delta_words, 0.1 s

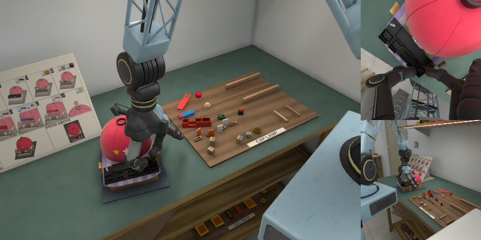R -124 578 526, -7 99 -9, 49 11 87, 20, tips 0 -23 158, 30 123 159, 0 21 161, -30 123 159. Camera 656, -4 64 77, 100 6 0

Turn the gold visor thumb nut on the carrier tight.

R right 7 down 4 away 19 tipaway 5 ccw 7 tipright 3 open 1t500500500i500503497m500500499r500502498
